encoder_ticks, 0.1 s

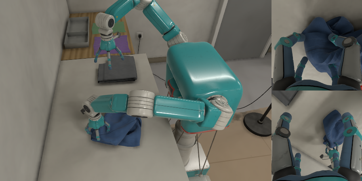R joints 138 55 -114 92 -44 82 139, 452 -175 315, 0 0 -100, 0 100 0, 126, tips 0 -73 123, 72 0 123, 0 72 123, -72 0 123. L joints 113 23 -126 68 -44 56 -45, 546 92 52, 0 0 -100, 1 -100 0, 70, tips 0 42 124, 42 0 123, 0 -42 123, -42 0 123. Torso joints 361. Base. Camera 444 736 946, -11 -72 -69, -99 15 0
3618,2672,751,3092,1542,2981,3627,126,0,-73,123,72,0,123,0,72,123,-72,0,123,3332,2314,616,2827,1544,2686,1537,70,0,42,124,42,0,123,0,-42,123,-42,0,123,361,0,0,2048

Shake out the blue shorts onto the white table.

3618,2672,751,3092,1542,2981,3627,126,0,-73,123,72,0,123,0,72,123,-72,0,123,3332,2314,616,2827,1544,2686,1537,61,0,37,124,36,0,123,0,-36,123,-37,0,123,361,0,0,2048
